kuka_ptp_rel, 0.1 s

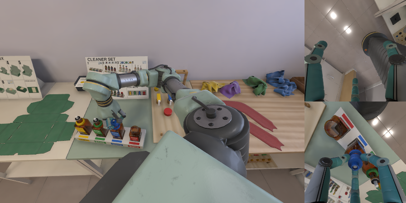R joints 63 43 -65 122 -153 134 152, 415 -202 160, 0 -1 -100, 63 77 -1, 29, tips 0 -23 146, 20 11 147, -19 11 146. L joints 138 85 -112 124 -126 141 -74, 304 430 348, 0 0 -100, 50 -87 0, 142, tips 0 82 147, 71 -41 147, -71 -41 147. Torso joints 424. Base. Head -52 47. Camera 74 -61 658, 41 -54 -74, -79 -61 0

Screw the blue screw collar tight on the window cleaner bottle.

R: GRIP(14.4)
R: SET_thumb({thumb_x 0.0, thumb_y -3.6, thumb_z 1.9})
R: SET_index({index_x 4.7, index_y 2.2, index_z 2.9})
R: SET_middle({middle_x -4.3, middle_y 2.6, middle_z 3.0})
